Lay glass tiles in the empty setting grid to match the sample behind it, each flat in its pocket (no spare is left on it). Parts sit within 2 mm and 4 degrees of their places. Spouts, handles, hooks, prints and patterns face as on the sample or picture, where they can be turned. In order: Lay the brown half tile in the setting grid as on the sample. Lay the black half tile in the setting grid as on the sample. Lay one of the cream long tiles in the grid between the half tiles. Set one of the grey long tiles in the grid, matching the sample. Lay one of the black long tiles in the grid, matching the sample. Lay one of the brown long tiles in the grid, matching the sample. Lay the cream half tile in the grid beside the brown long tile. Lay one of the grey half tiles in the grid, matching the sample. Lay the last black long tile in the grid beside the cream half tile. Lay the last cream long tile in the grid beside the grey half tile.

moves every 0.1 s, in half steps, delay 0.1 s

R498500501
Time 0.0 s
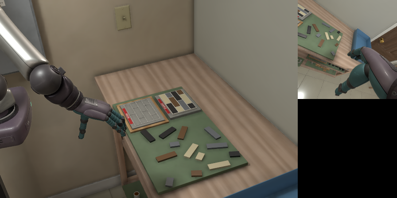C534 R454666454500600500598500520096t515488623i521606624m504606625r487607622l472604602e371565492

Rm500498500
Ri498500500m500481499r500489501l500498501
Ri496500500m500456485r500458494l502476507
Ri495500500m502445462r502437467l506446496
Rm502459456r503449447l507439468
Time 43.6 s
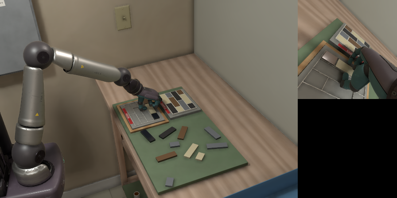C534 R486736577501600500594499535016t517525606i517569608m506543569r490541560l478540555e396637527

R500488496m500500505r500500503l501498503
R510480490500498500500r500500502l501499503
R525474479500496500500r500500502
R548474462500494500500
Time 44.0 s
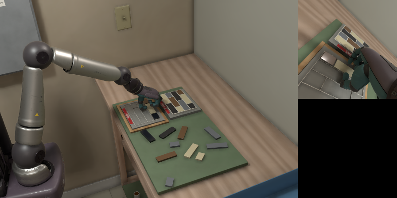C534 R487734576501600499594499535016t517525606i517569608m506543574r490541564l479538558e396637526

R571476447r500500502l500500501
R592482431501494502500r500499501l500500501
R608486422501494502500
R615492415502492499500
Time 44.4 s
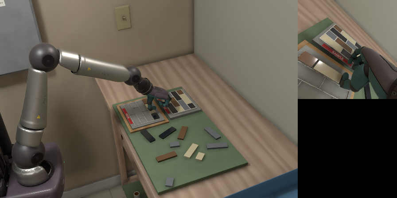C534 R501731566500600499592500539016t517525606i517569608m506543574r490540566l479539559e406637519

R618496412502494499500
R618498412502494499500
R618498412502494499500
R618498412500494500500
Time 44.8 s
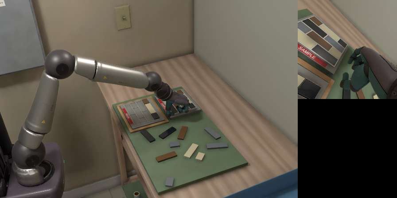C534 R520731553500600500591500542016t517525606i517569608m506543574r490540566l479539559e420642512

R618498412500494500500
R614502416502492499500
R605506421502492499500
R587516434502494499500
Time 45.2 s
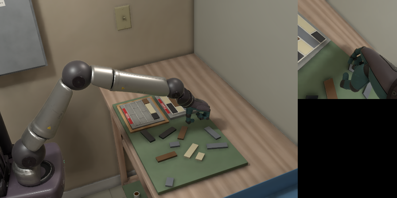C534 R539731540500600500589500546016t517525606i517569608m506543574r490540566l479539559e434650505

R567522447502494499500e559552479
R542528465e542540488
R525526479e528528493
R510518490500498500500
